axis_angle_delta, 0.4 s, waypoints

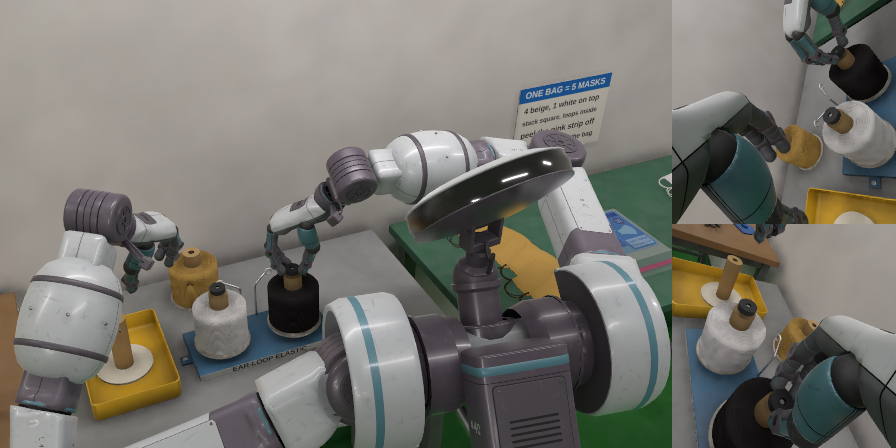R 562 223 177, 0 0 -100, 51 86 0, 20, tips 22 38 153, 35 79 155, 8 77 154. L 500 505 256, 26 18 -95, -73 68 -7, 71, tips 21 -12 153, 33 -103 155, 9 -103 155. Camera -695 423 1119, 81 -19 -55, -22 -97 0

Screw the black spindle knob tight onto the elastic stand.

right position: 0.1 0.1 0.1; rotation: 0.00 -0.02 -1.00 25.5; gripper: 0.5; thumb: 0.4 3.4 -1.4; index: -0.4 -2.0 -0.7; middle: 0.0 -1.6 -0.7
left position: 0.0 0.0 0.0; gripper: 7.1; thumb: 0.0 0.0 0.0; index: 0.0 0.0 0.0; middle: 0.0 -0.1 0.0
